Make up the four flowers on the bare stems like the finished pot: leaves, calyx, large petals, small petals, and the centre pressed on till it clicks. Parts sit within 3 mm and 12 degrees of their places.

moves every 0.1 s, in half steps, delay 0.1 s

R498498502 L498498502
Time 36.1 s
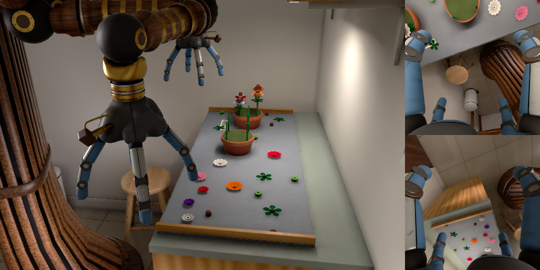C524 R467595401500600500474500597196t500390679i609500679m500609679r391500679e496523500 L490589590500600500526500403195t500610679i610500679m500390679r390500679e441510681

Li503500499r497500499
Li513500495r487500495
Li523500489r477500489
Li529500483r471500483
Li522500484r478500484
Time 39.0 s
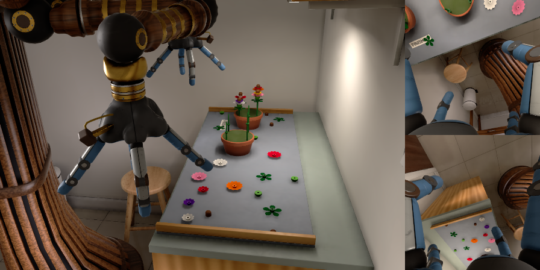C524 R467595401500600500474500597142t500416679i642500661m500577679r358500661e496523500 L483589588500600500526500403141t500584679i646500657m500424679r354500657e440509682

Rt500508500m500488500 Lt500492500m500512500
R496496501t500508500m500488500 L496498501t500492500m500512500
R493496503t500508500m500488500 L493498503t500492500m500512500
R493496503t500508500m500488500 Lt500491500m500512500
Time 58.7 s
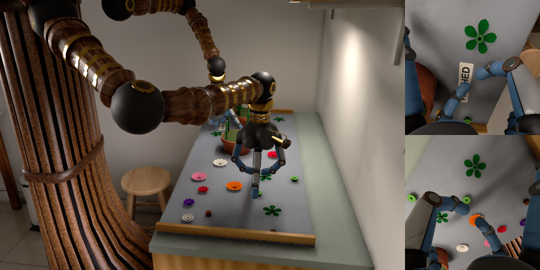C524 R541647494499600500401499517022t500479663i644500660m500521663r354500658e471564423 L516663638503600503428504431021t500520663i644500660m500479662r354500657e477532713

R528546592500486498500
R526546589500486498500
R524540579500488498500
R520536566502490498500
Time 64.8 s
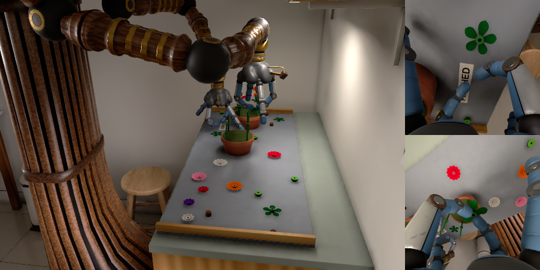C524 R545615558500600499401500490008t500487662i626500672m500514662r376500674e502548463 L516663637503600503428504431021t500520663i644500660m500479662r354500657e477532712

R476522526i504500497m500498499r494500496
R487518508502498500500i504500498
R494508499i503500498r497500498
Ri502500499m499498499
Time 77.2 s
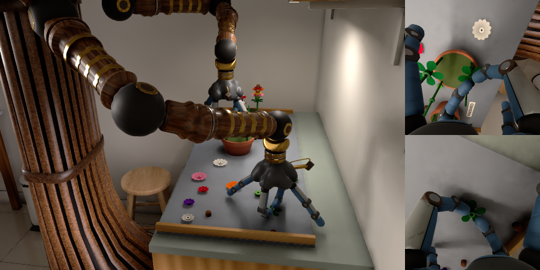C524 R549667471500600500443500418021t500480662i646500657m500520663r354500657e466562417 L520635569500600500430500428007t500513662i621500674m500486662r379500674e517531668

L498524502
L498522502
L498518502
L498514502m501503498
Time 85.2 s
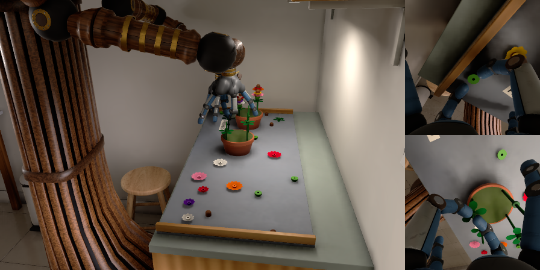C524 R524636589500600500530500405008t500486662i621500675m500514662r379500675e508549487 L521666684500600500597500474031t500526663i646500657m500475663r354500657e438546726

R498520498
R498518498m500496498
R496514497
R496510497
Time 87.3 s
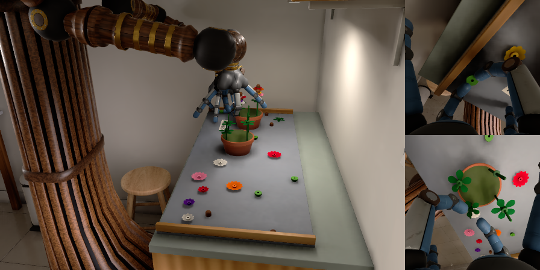C524 R526626572501600500528500404031t500475663i644500659m500525663r357500659e505544470 L521664684500600500597500474018t500519662i633500667m500482662r367500667e438545726

R516512397498504502500e470506422 L494416485500502502500
R518514400498504500500 L492406472500506500500i494500504r506500504
R522518400r499500500 L488412451500512500500i494500503r506500503
R526520401 L484426433500518502500e520462499
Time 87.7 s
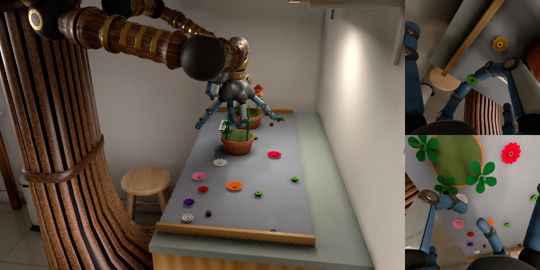C524 R530630547500600500525500403031t500474663i645500658m500525663r355500657e496544446 L520645680501600500596499471018t500519662i625500673m500482662r375500673e437531728

R528524401 L483444416500524502500e535478494
R527526405500498500500 L481458406500526502500e544488491
R525530405500496500500 L479464403500528502500e553488488
R523532405500496500500 L481468402500530500500
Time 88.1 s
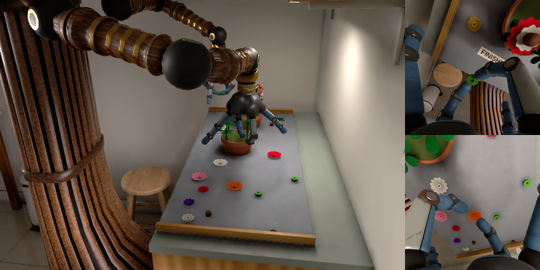C524 R535635528500600500526500403031t500474663i645500658m500525663r354500657e489545436 L516634664500600501590500456018t500519662i621500674m500482662r379500674e442527728

R519532404500494500500 L486466400498532500500
R516536403498494500500 L490464401498534502500
R512546411498496498500 L496468400500534502500
R506558422500496498500e466528472 L504472399500534502500
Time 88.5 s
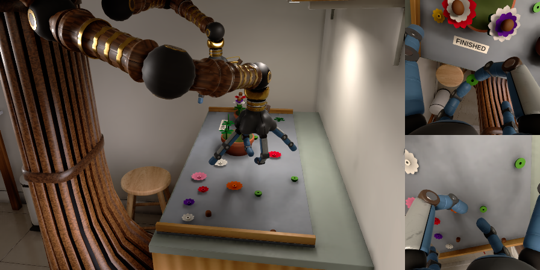C524 R540643507499600500530500405031t500474663i645500658m500525663r354500658e481546425 L513627643500600500576500436018t500519662i621500674m500482662r379500674e456524723

R503564444e474538486 L510476398498534500500
R499562465e488536500 L514480399498534500500
R498546486e499526508 L518486400500534500500
R497528495e501518508 L522494400500534500500
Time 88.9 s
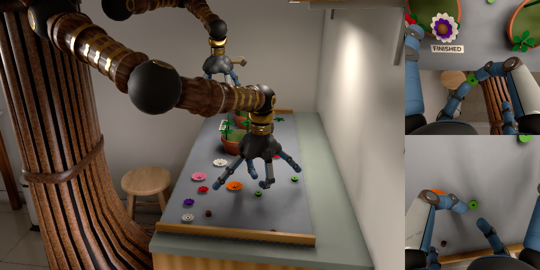C524 R542658493500600500532500405031t500474663i645500658m500525663r354500658e474554421 L516621617500600501554500416018t500519662i621500674m500482662r379500674e483523709

R498512500 L524502401498534500500t500496498m499503499
L523508405498532500500
L521520418498528500500
L518526436498524500500m500505497
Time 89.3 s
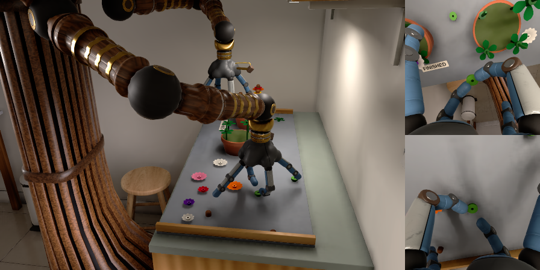C524 R542661493500600500532500405032t500474663i645500658m500525663r354500658e474555421 L522622596500600501531501405018t500518662i621500674m499481663r379500674e501526692

L510526463498514500500
L503520484500506498500
L501512496
L498502500
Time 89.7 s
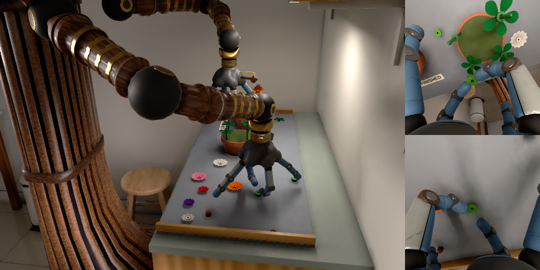C524 R542661493500600500532500405032t500474663i645500658m500525663r354500658e474555421 L524628588499600501522501402018t500518662i621500674m499481663r379500674e505529687

L498498502498500500500
hold
hold
hold
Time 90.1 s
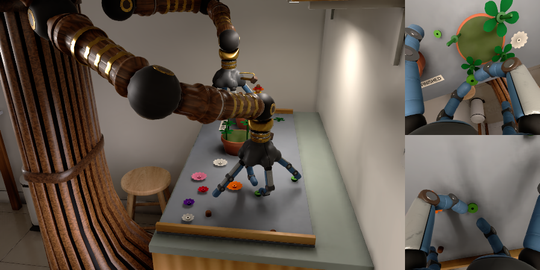C524 R542661493500600500532500405032t500474663i645500658m500525663r354500658e474555421 L524628588500600500522500402018t500518662i621500674m499481663r379500674e505529687

hold
hold
R498498502 L498500502
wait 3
R498508500 L496502499t500498498m501505496
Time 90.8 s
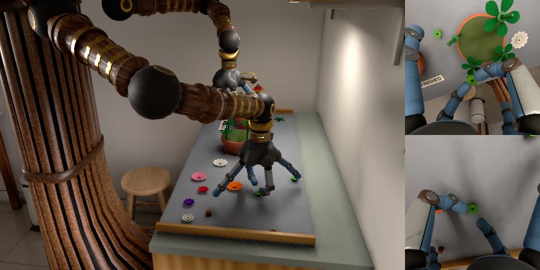C524 R542661493500600500532500405032t500474663i645500658m500525663r354500658e474555422 L524628589500600500522500402018t500518662i621500674m499481663r379500674e505529687

R498518502 L496506501e500512498
R498520502 L496508501e501516496
R498516500 L498508500
R498510500500498500500 L498508500
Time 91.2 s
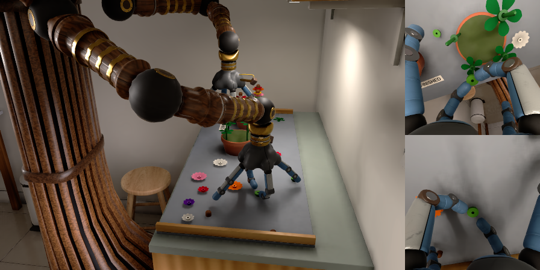C524 R542665494500600500532500405032t500474663i645500658m500525663r354500658e474556422 L524630589500600500522500402018t500519662i621500674m499482662r379500674e504531687

R498506500 L498508500
L498512500
L498514500
L498518500
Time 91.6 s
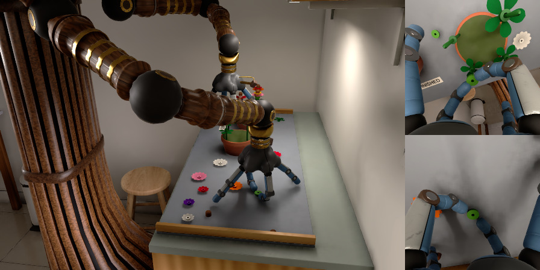C524 R542666494500600500533500405031t500474663i645500658m500525663r354500658e474557423 L524633589500600500522500402018t500519662i621500674m499482662r379500674e505533687

L498520500
L498520500
L498520500
L498516500
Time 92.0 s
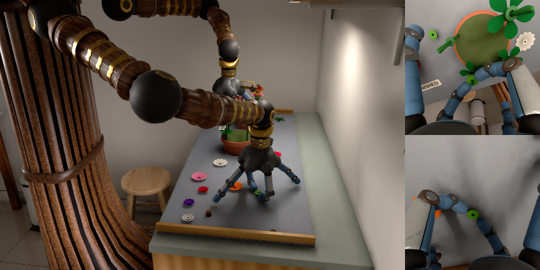C524 R542666494500600500533500405031t500474663i645500658m500525663r354500658e474557423 L524637589500600500522500402018t500519662i621500674m499482662r379500674e505535687

L498510500
L498504500
hold
hold
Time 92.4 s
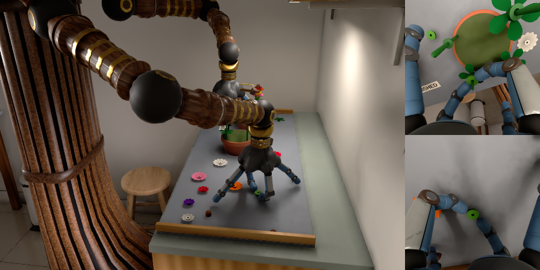C524 R542666494500600500533500405031t500474663i645500658m500525663r354500658e474557423 L524639589500600500522500402018t500519662i621500674m499482662r379500674e505537686

R498502500t500505500m500495500 Lt500499499m501502499
R498504500 Lt500499500m500501500
Rt500505500m500495500 Lt500501500m500499500
Rt500505500m500495500 L498496500t500502500m500498500
Rt500505500m500495500 L498484500t500503500
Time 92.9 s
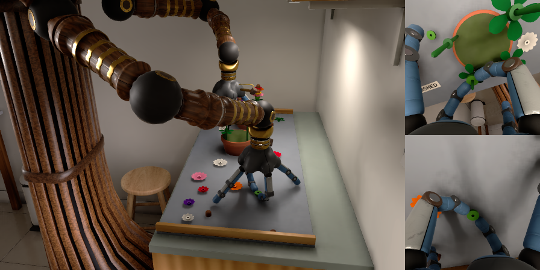C524 R542667493500600500533500405021t500480663i645500658m500521663r354500658e474558423 L524639589500600500522500402020t500520662i621500674m499480663r379500674e505537686

Rt500501499m500498498 L498468502500502500500t500503500m500497500
Rt500502497i497500503m500495495r503500503 L497450508500508500500t500508500i510500494m500491500r490500494
R498500500i494500505r507500506 L495440515500516500500t500512502i517500489m500486502r483500489
Rt500504498i492500506m500494497r508500507 L498452528500526500500t500512505i519500488m501486506r481500488
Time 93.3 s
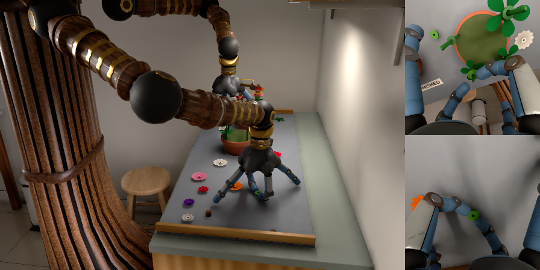C524 R542667493500600500533500405019t500481663i645500658m500519663r355500658e474558423 L524633589500600500519500402028t500524662i623500673m499476662r377500673e504532687

Ri492500506m500495498r508500506 L494472536500534500500i514500490m501490506r486500490
R498490502i492500506r507500506 L492486539500536500500i508500494r492500494
R498480502i492500505r506500504 L489494543500536500500i503500497r497500497
R497470508i492500505r507500504 L486500546500536500500i505500496r495500496
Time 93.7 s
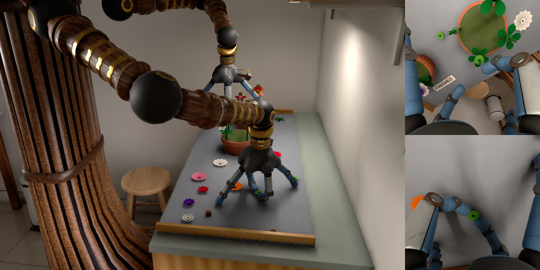C524 R542666494500600500533500405018t500481663i635500666m500519663r365500666e474557423 L523625597500600500495500400054t500536667i642500661m500463668r358500661e499524694

R493464519i493500505r506500504 L484504548500536500500t500501500e467494531
R487456541t500503497i495500503r506500504 L482506548502536500500i502500498
R482448562i494500504r506500503 L480510547502536500500t500501501i501500499r499500499
R480444576i494500503m499495497r503500502 L477514543500536500500t500501502
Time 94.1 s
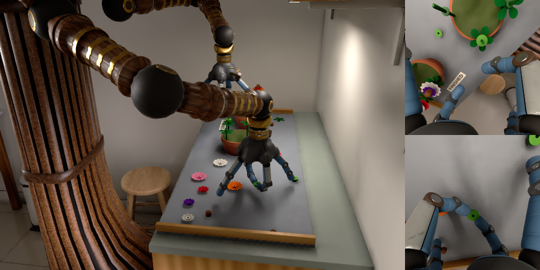C524 R540657500500600500533500405018t500481663i626500672m500519663r373500672e478552424 L520627608500600500464500407055t500537667i646500658m500462669r354500657e490520703

R477446579r502500501 L475518543500534502500
R475448583r503500501e536490540 L477520543500534500500
R473450583r502500500e535494544 L477524545500536500500
R473450583r502500501 L476526549502536500500
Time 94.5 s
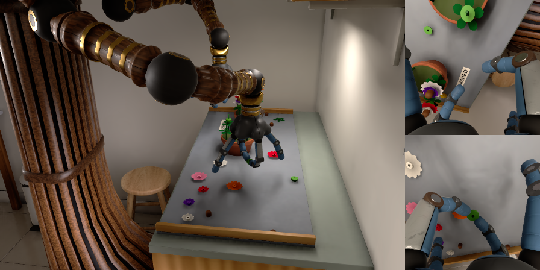C524 R536646516500600500533500405018t500481662i621500674m500519663r377500674e483550429 L516630617500600500442500418056t500538669i646500658m500462669r354500657e484519708

R473452581500498500500 L477526553500534500500
R473452581 L480526551500532500500
R471452582 L485524546500526500500
R471454582 L489520531500518500500
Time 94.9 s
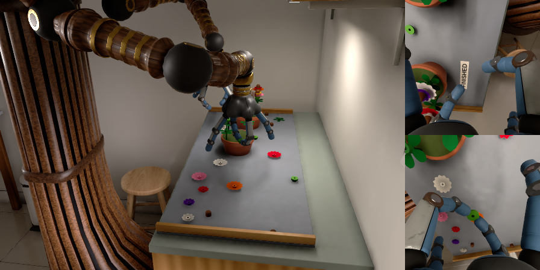C524 R530636535500600499533499406018t500481662i621500674m500519663r379500675e492546440 L511637629500600500422500437056t500538669i646500658m500462669r354500657e475516713

R472458585 L493514517502510500500
R472466587500498500500e535498572 L495506505
R470478586
R474492577502498502500 L496498497500500500500
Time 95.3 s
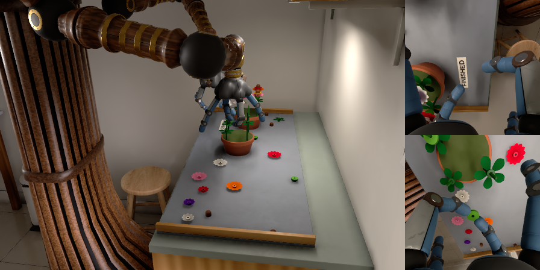C524 R525627554500600499534499406018t500481662i621500674m500519663r379500675e500543454 L510640634500600500417500445056t500538669i646500658m500462669r354500657e473516715

R478504563502498500500
R485512540
R491514517
R495508503502498500500
